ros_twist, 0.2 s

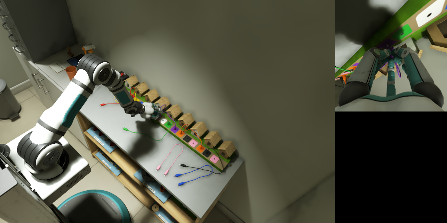R 713 23 65, 70 -17 -70, 70 -7 71, 11, tips 0 -13 147, 13 -4 147, 8 12 147, -8 11 147, -13 -4 147. Base. Camera 17 -603 1203, 51 39 -77, 66 -75 6

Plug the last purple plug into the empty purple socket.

twist: {linear: {x: -0.022, y: 0.008, z: -0.014}, angular: {x: -0.07, y: -0.50, z: 0.01}}
gripper: {position: 0.000}
thumb: {thumb_x: 0.000, thumb_y: 0.000, thumb_z: 0.000}
index: {index_x: 0.000, index_y: 0.000, index_z: 0.000}
middle: {middle_x: -0.006, middle_y: -0.002, middle_z: -0.004}
ring: {ring_x: 0.000, ring_y: 0.000, ring_z: 0.000}
little: {little_x: 0.000, little_y: 0.000, little_z: 0.000}
cmd_vel: {linear: {x: 0.000, y: 0.000}, angular: {z: 0.00}}
